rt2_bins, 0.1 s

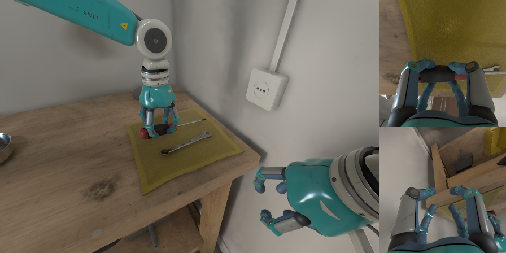R 322 -100 70, 35 22 -91, 48 79 38, 39, tips 0 -26 123, 26 0 123, 0 26 123, -26 0 123. L 491 153 63, -5 1 -100, 99 -14 -5, 39, tips 0 24 122, 28 0 123, 0 -28 123, -24 0 123. Base. Camera 163 15 320, 80 14 -59, 17 -99 0

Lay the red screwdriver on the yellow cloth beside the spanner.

0 128 128 128 128 128 128 175 128 128 128 128 128 128 128 128 128 128 128 128 128 128 127 128 128 128 205 128 128 128 128 128 128 128 128 128 128 128 128 128 128 128
